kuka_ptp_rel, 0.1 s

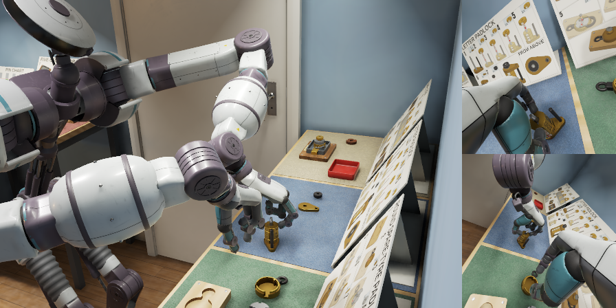R joints 113 45 -77 96 -75 66 148, 750 -87 155, 1 1 -100, 17 98 2, 11, tips 21 36 153, 23 80 155, 8 55 93. L joints 136 38 -120 119 54 -82 117, 705 134 45, 2 1 -100, -87 -49 -3, 19, tips 24 -31 134, 25 -85 136, 9 -56 78. Torso joints 400. Camera 1203 -790 726, -51 76 -40, 84 54 -5

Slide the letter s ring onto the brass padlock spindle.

R: PTP_REL {A1 0.01, A2 0.02, A3 0.00, A4 0.05, A5 -0.01, A6 -0.01, A7 0.03}
R: GRIP(11.4)
L: GRIP(21.1)
L: SET_thumb({thumb_x 0.6, thumb_y 0.3, thumb_z 1.0})
L: SET_index({index_x -0.3, index_y -1.1, index_z -0.5})
